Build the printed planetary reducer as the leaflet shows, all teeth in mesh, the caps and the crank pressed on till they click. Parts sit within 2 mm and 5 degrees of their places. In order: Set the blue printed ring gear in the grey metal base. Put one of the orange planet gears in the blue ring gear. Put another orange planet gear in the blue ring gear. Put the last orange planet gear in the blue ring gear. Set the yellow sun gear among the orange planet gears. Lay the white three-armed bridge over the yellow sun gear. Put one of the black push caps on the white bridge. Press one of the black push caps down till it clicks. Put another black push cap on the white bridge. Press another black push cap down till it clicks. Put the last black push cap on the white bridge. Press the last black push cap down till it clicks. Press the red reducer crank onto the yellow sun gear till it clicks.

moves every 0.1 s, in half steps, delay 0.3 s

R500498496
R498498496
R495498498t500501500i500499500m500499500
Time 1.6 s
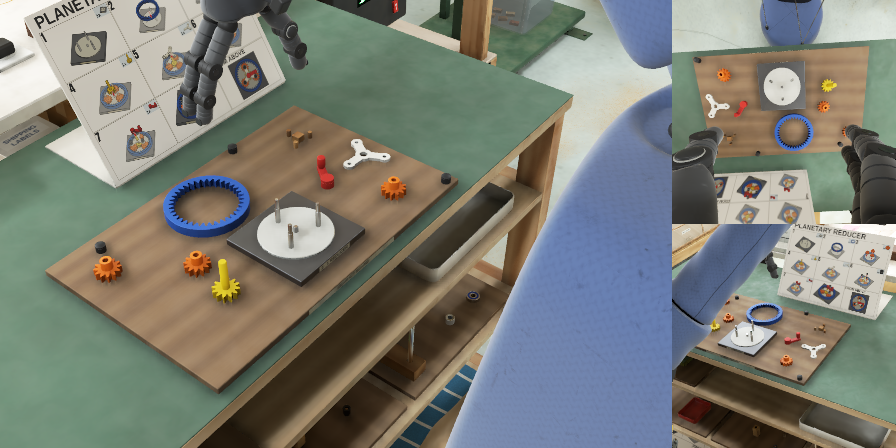C540 R467660518500600500429500430152t500408677i515590678m485590678e570551550

R488502503t500505500i500495500m500495500
R480508504
R473526507t500504502i500497501m500497501
R465546510t500516504i500488503m500488503
R460570512t500505501i500496501m500496501e455542512
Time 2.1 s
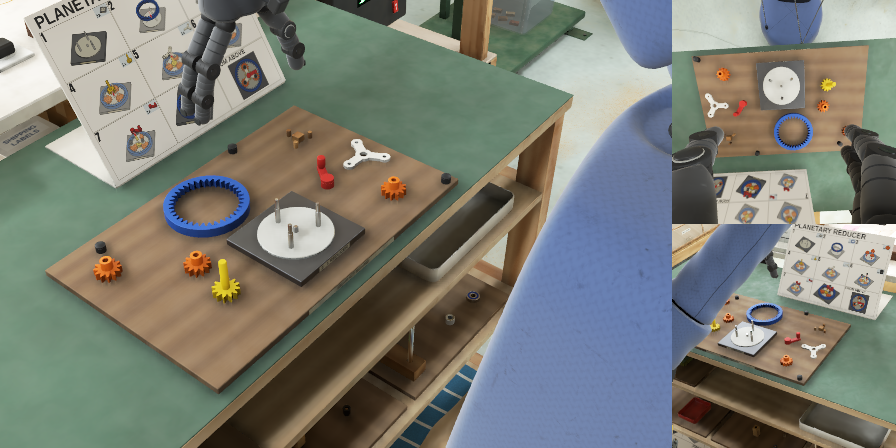C540 R466661518500600500429500430152t500410677i515588678m485588678e569551549

R458590513t500512502i500490502m500490502e450550514
R458598513t500491497i500506498m500506498e447560518
R460600512t500491497e449564517
R462602512e450566516
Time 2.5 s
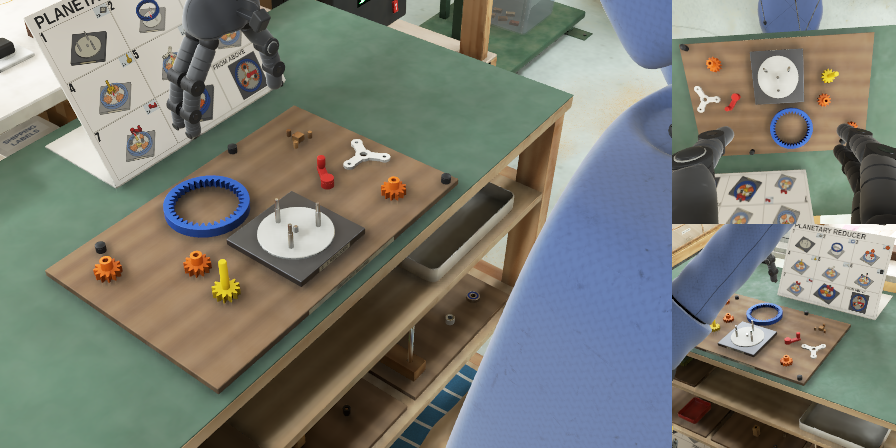C540 R459670521501600500429500430133t500422680i515579680m485579680e561557550

R465602510e452568515
R471596508e458564513
R478586505e466558512
R486564502e479546511
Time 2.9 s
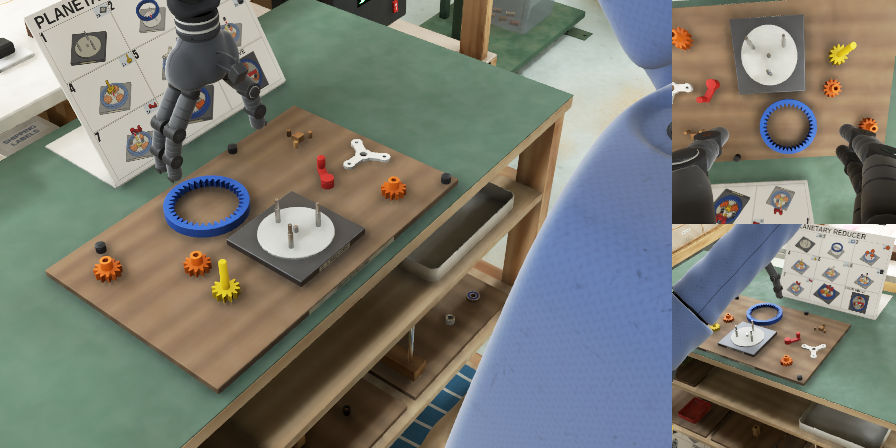C540 R450692524501600500429501430146t500414677i515583679m485583679e549569553

R493540499e487532510
R497518499e494518507
R499504498501500502500e500508504
R500500496
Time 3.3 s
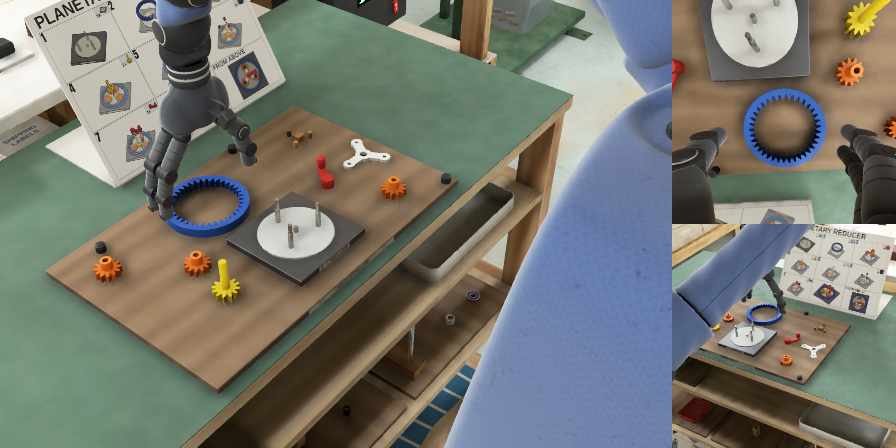C540 R445710526501600500429501430148t500413677i515584679m485584679e541580554

hold
hold
hold
hold
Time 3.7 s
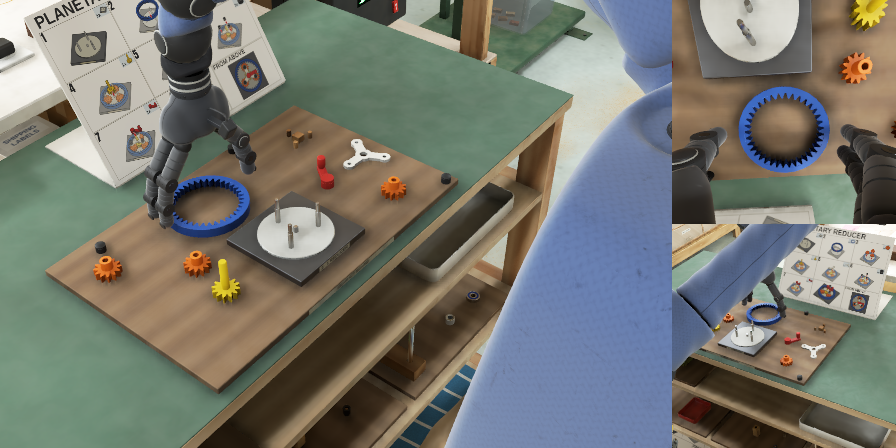C540 R445713526500600500429500430148t500413677i515584679m485584679e541582555

hold
hold
R500496496
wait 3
R499510498
R499522498t500505500i500497499m500497499
R499528498t500506500i500496499m500496499
R499524498t500505500i500496500m500496500
R501514497t500503500i500495500m500495500
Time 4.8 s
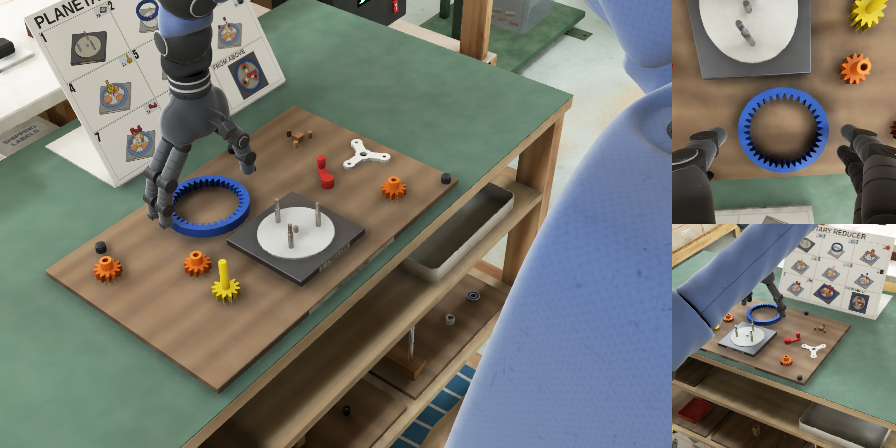C540 R445714526500600500429500430148t500413677i515584679m485584679e540582555

Rt500502500
Rt500502500
Rt500499500
Rt500504501i500496501m500496501
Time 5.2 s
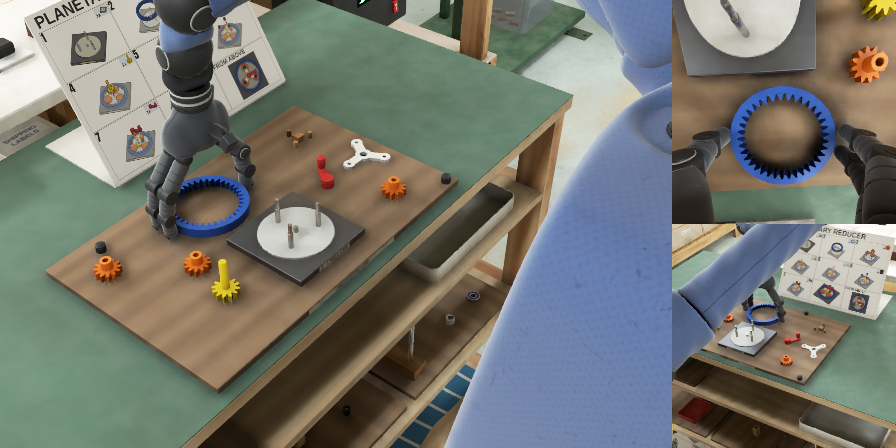C540 R445719526500600500429500430137t500420677i515579678m485579678e539586556

Rt500510502i500492501m500491501
Rt500513502i500489501m500489501
hold
Rt500513501i500490501m500490501
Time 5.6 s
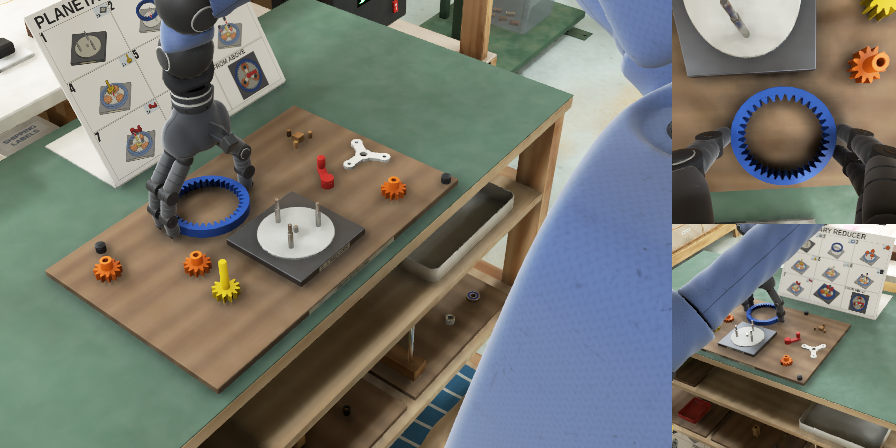C540 R445719526500600500429500430131t500422677i515575678m485575678e539586556

Rt500513502
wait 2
R500482496
R506464493
R519434488e526460496
R535412479e539444495
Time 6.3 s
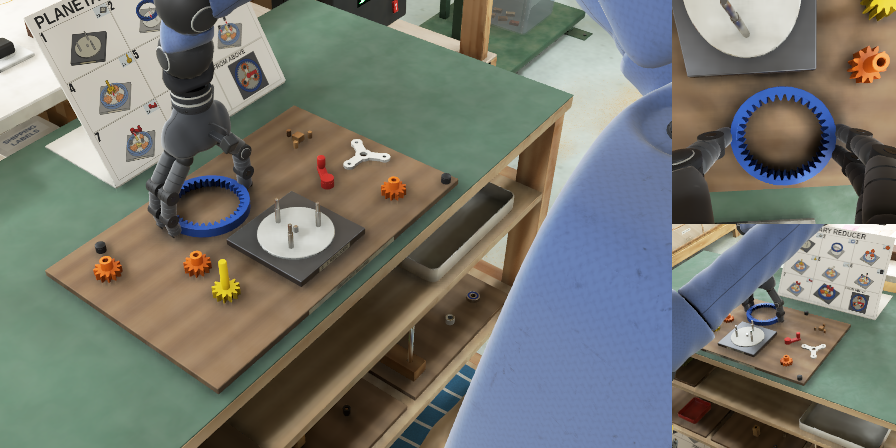C540 R445719526500600500429500430128t500422677i515573678m485574678e539586556

R555408466e553444502
R573424457e560454508
R586456451e560470514
R592480449e554484516
